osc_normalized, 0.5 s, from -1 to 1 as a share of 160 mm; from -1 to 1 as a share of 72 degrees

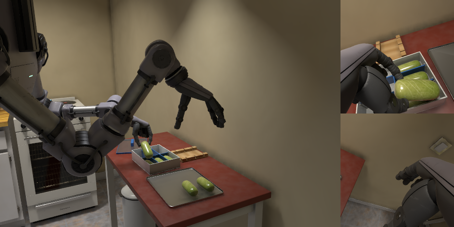R 549 -84 337, 0 -1 -100, 100 1 0, 96, tips 15 -12 123, 26 105 124, 5 106 125, -16 106 122, -40 102 103. L 434 405 123, 11 -32 -94, -91 -41 3, 20, tips 13 -21 124, 22 -67 126, 5 -44 63, -12 -42 56, -28 -40 52. Base. Camera 336 -833 553, 17 96 -23, 98 -18 -2

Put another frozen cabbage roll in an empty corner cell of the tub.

[0.000, 0.000, 0.000, 0.000, 0.000, 0.000, -1.00, 0.000, 0.000, 0.000, 0.000, 0.000, 0.000, 0.000, 0.000, 0.000, 0.000, 0.000, 0.000, 0.000, 0.000, 0.000, -0.105, 0.487, 0.013, 0.125, 0.033, 0.014, 0.89, 0.015, 0.002, -0.001, 0.000, 0.000, 0.000, 0.000, -0.006, 0.001, -0.001, -0.006, 0.001, -0.001, -0.006, -0.006, 0.000, 0.000, 0.000]
